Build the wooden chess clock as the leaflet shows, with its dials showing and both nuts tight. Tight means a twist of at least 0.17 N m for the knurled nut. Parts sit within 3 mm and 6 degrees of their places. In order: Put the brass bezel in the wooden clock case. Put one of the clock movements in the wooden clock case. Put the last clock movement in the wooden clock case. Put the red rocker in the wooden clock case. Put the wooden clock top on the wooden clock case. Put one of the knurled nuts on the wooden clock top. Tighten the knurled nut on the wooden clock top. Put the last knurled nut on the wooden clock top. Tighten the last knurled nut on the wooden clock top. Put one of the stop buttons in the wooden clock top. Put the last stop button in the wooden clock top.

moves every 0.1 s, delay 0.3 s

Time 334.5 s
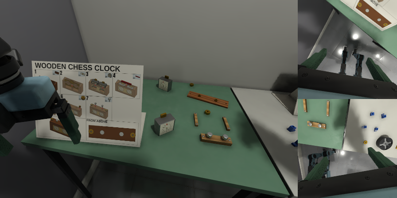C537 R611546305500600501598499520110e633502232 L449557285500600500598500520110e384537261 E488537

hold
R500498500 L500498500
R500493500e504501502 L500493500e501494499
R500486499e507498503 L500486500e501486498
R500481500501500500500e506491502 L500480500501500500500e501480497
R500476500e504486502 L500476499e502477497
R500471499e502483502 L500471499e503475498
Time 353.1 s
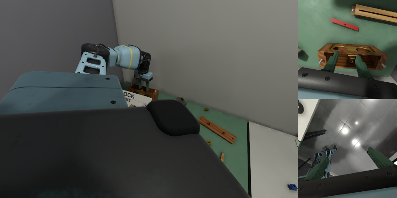C540 R612551135501600500534499406110e545511099 L492629424500600500420500560047e447551365 E570540

L529496458499533500500
L528497458499533501500
L528498458500533501500
L527499457500533500500
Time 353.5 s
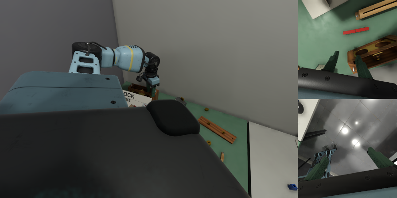C540 R612551135501600500534499406110e545511099 L504626407500600501458499591047e442549364 E570540

L526499457499533500500
L525499456499533500500
L522500455499533500500
L518501454500533500500
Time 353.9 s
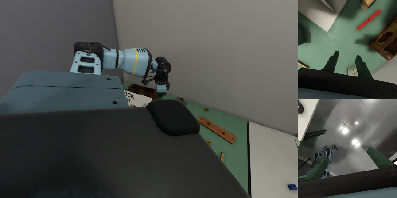C540 R612551135501600500534499406110e545511099 L516625388500600501507499600047e444549364 E570540

L514503452500533500500
L507504451500533500500
L498506451500533501500
L488508454500533501500
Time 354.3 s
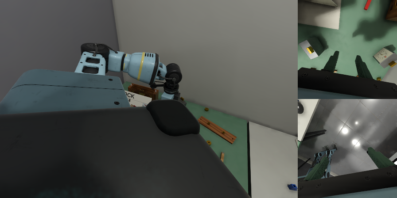C540 R612551135501600500534499406110e545511099 L525624368500600501554499584047e450551366 E570540

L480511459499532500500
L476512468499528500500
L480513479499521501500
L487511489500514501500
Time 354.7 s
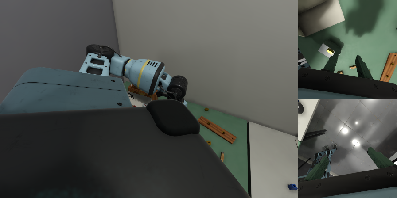C540 R612551135501600500534499406110e545511099 L525627347500600501588499547047e452552367 E570540

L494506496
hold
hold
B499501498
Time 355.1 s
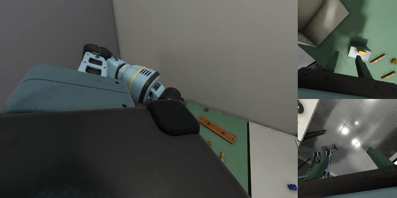C540 R612551135501600500534499406110e545511099 L516632337500600501599500515047e449552366 E570540

L500500500 B496505490
B491512476
B486520462
B482526451
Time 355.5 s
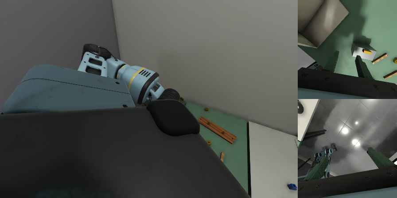C540 R612551135501600500534500406110e545511099 L516632337500600501599500514047e448552366 E570540

B479531443
B478533437
B477535434
B477534435
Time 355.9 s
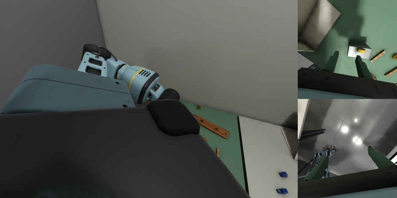C540 R612551135501600500534500406110e549511099 L516632337500600501599500514047e448552364 E570540

B478532438
B481529445
B484524454
B488517466
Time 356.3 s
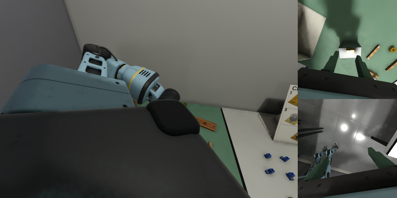C540 R612551135501600500534500406110e550511099 L516632337500600501599500514047e448552364 E570540

B493510480
hold
hold
hold
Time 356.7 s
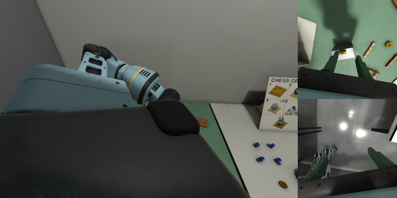C540 R612551135501600500534499406110e547511098 L516633337500600501599500514047e449552364 E570540

hold
hold
hold
hold
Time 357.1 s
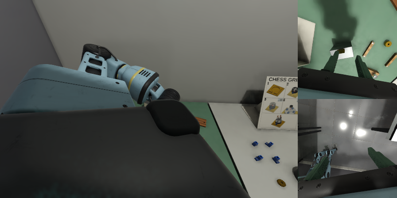C540 R612551135501600500534500406110e544511099 L516632337500600501599500514047e448552366 E570540

hold
L497501499500492500500
L494503498500484500500
L493504497500482500500
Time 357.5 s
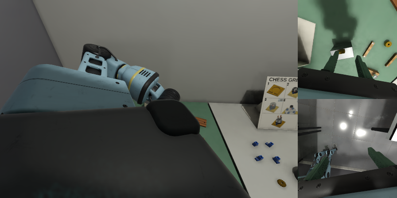C540 R612551135501600500534499406110e545511099 L516632337500600501599500514047e449552366 E570540

L494504497500481500500
L494503497500481499500
L494504498499483499500
L496506499499489500500
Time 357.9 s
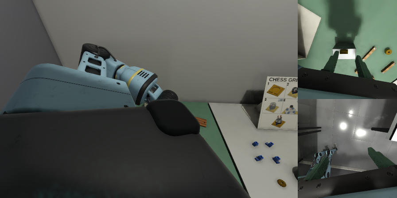C540 R612551135501600500534499406110e545511099 L514634336500600501594500535047e448551365 E570540

L498509500
L500511500
L500512500
L500507500
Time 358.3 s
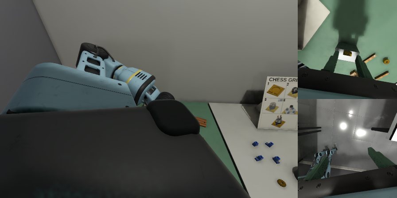C540 R612551135501600500534499406110e545511099 L512636335500600500584500554047e447551365 E570540

L500502500
hold
hold
L500500500500500500460
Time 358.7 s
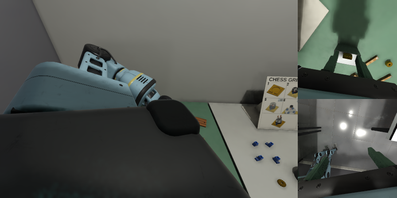C540 R612551135501600500534499406110e545511099 L511640335500600500584500554047e448552365 E570540

L500500500500500500460
L500500500500500500460
L500500500500500500470
hold
hold
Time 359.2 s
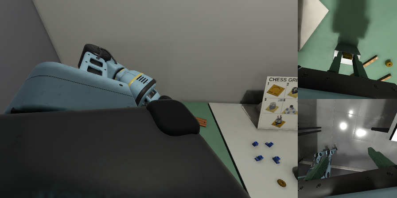C540 R612551135501600500534499406110e545511099 L511640335500600500584500554024e448552365 E570540

L499495502
L498487506
L495480515
L490475527500501500500
L483474536500503500500
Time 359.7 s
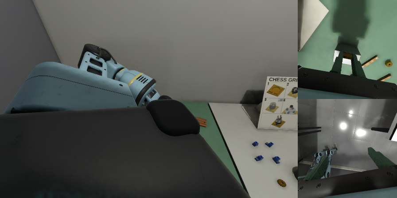C540 R612551135501600500534499406110e545511099 L511639335500600500584500554024e447552365 E570540

L477474540500506500500e464481482
L473476538500508500500e463484479
L469478537500508500500
L466480536501508500500
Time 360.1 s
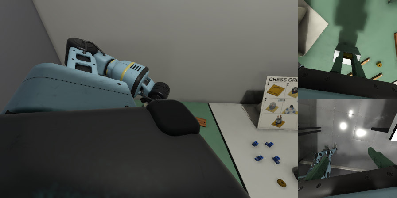C540 R612551135501600500534499406110e545511099 L507629346500600500585500552024e437545361 E570540

L464480534501508500500
L462483531500507501500e476489478
L460485530500507501500e477492478
L458486529500508500500e479493478
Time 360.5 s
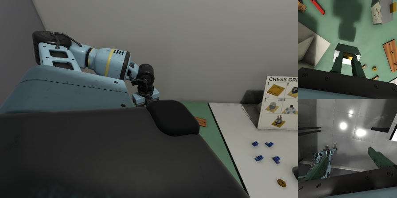C540 R612551135501600500534500406110e544511099 L494619363501600500591499542024e422537351 E570540

L457487527500508500500e482493478
L455489526500508500500e484494479
L454491524500508501500e486497481
L453492523500508501500
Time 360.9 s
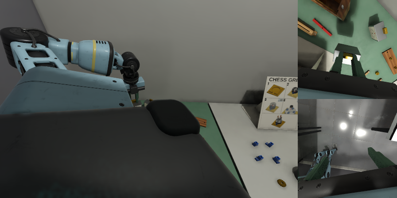C540 R612551135501600500534500406110e545511099 L477613376500600500595500531024e412533342 E570540

L452494523500508500500
L452496523501508500500
L452499522501508500500
L454503522500508500500e495508497
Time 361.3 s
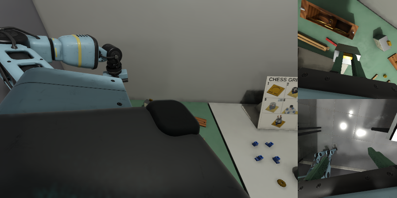C540 R612551135501600500534500406110e545511099 L457608387500600500598500520024e405531333 E570540

L456507522500507501500e498511501
L464511519500506501500
L476514513500504501500
L488511508
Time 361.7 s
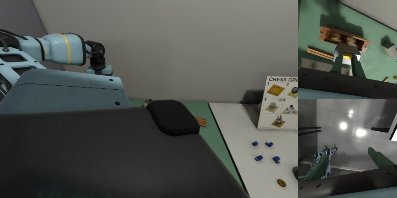C540 R612551135501600500534500406110e545511099 L436608397501600500600499508024e403533330 E570540

L495505503501501500500
hold
L500499500500500500500
hold
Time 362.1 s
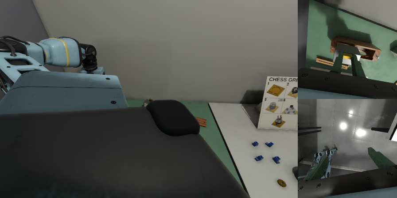C540 R612551135501600500534499406110e545511099 L425613403500600500600500502024e403537332 E570540

hold
L500501499
L499502497500499500500
L499503496
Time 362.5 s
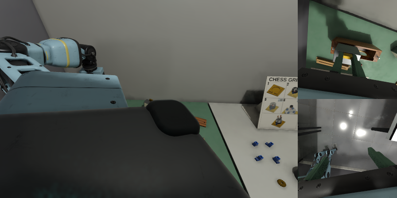C540 R612551135501600500534499406110e545511099 L424613403500600500600500501024e403537332 E570540

L499504496500499500500
L499505498
L500505500
L500505500
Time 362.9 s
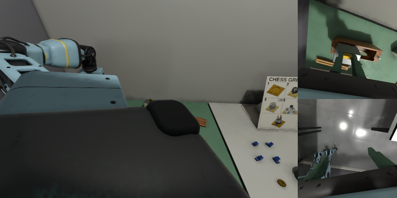C540 R612551135501600500534499406110e545511099 L424614403500600500600500502024e403537331 E570540

L500505500
L500505500
L500505500
L500504500
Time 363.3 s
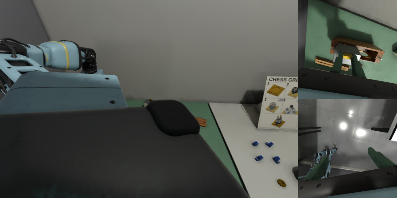C540 R612551135501600500534499406110e545511099 L424616402500600500600500503024e403538331 E570540

L500502500
hold
hold
L500506500
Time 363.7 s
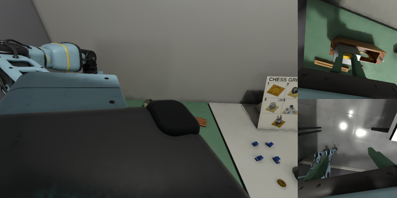C540 R612551135501600500534499406110e545511099 L424619402500600500600500503024e403538332 E570540

L500513500
L500520500
L500525500e502512505
L500528500e502514506
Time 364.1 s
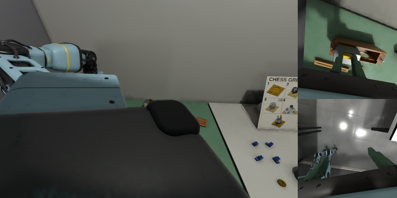C540 R612551135501600500534499406110e545511099 L424620402500600500600500503024e403539332 E570540

L500527500e503513506
L500520500
L501514499
L501506499
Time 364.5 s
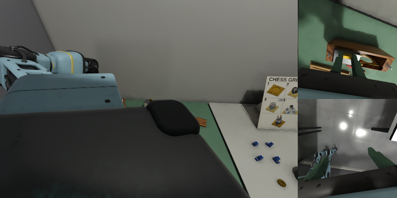C540 R612551135501600500534500406110e545511099 L424631402500600500600500503024e404544334 E570540

L500502500
hold
hold
L500501500500500500521
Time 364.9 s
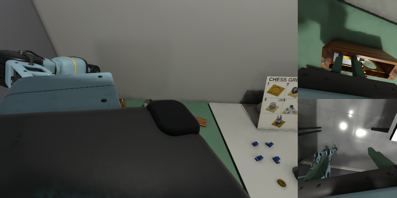C540 R612551135501600500534499406110e545511099 L424637402500600501600500503024e405546336 E570540

hold
hold
hold
L500498500
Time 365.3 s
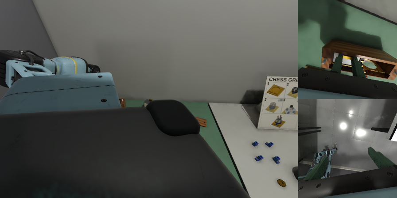C540 R612551135501600500534499406110e545511099 L424637402500600500600500503031e405546336 E570540

L500490500
L502482501
L514479506500504500500
L528481512500507500500
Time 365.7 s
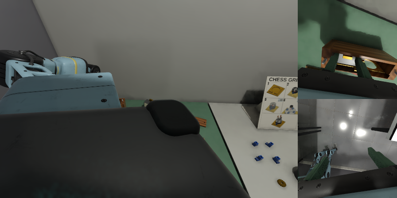C540 R612551135501600500534499406110e545511099 L424637402500600500600500503045e405546336 E570540

L540486515500510500500e515499519
L547490515499511500500e518504521
L552493514500511500500e521505523
L552496511500511500500e523504523
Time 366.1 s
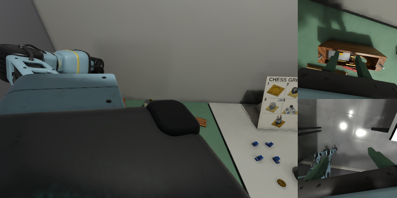C540 R612551135501600500534499406110e545511099 L432628406500600501600500496045e407543338 E570540

L553498506500512500500e524503522
L554499504500512500500e524504520
L554501500500511500500e524507519
L554501498500511500500
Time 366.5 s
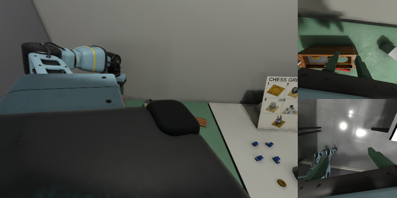C540 R612551135501600500534499406110e545511099 L455626411500600500598500479045e415544347 E570540

L553503495500512500500
L552505494500512500500
L551507494500511500500
L547509494500510500500
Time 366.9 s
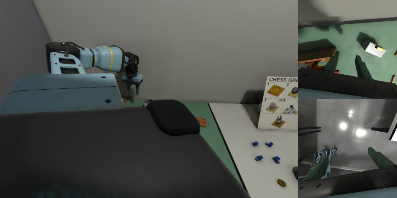C540 R612551135501600500534499406110e545511099 L478626410500600500592500462045e427547356 E570540

L536512496500508500500
L523513498500506500500
L510509499
hold
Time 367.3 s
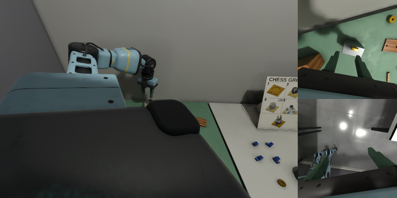C540 R612551135501600500534499406110e545511099 L499630407500600499585500448045e440549363 E570540

hold
hold
L499509500501499499506
L498517500501498499500
